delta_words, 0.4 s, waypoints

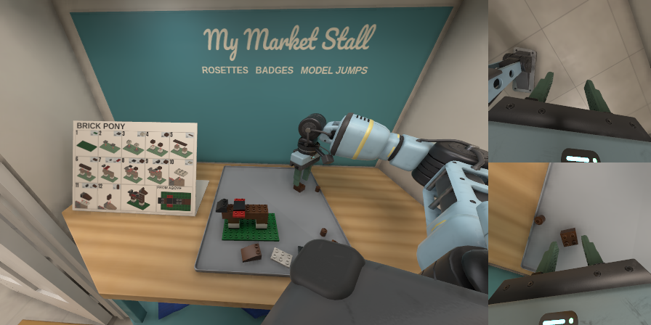R 216 373 495, 1 100 0, -80 1 -60, 45. L -92 1025 -413, 23 95 -22, -71 0 -70, 60. Base. Head -45 31. Camera 1285, 0 52 86, 100 0 0

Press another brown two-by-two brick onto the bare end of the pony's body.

R down 19 tipaway 0 B500500500
